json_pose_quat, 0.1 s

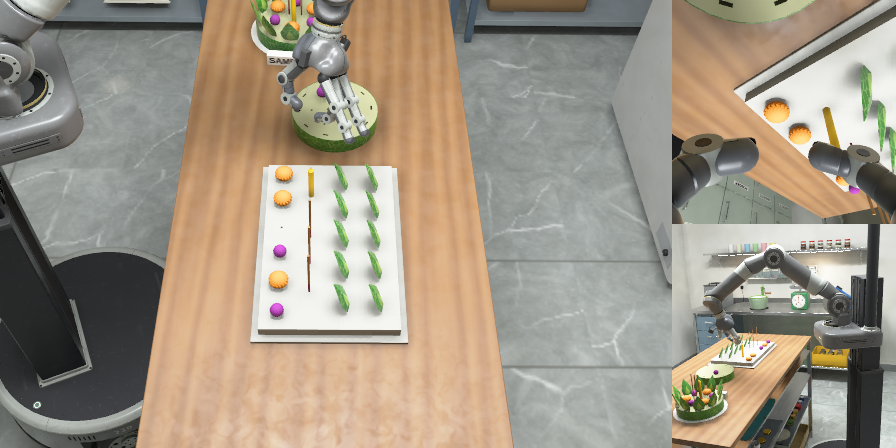R 597 -171 161, -33 -23 -92, 50 -87 4, 36, tips 0 -31 158, 30 122 159, 0 28 161, -30 125 157. Base. Camera 182 -1234 1293, 25 55 -80, 92 -40 1
{"arm": {"position": [0.597, -0.171, 0.161], "rotation": [0.070, 0.947, 0.248, -0.190], "gripper": 0.036, "thumb": [0.000, -0.031, 0.158], "index": [0.030, 0.122, 0.159], "middle": [0.000, 0.028, 0.161], "ring": [-0.030, 0.125, 0.157]}, "base": [0.000, 0.000, 0.000]}

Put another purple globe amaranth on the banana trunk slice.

{"arm": {"position": [0.582, -0.194, 0.168], "rotation": [0.040, 0.975, 0.097, -0.194], "gripper": 0.035, "thumb": [0.000, -0.030, 0.158], "index": [0.030, 0.126, 0.156], "middle": [0.000, 0.029, 0.161]}}
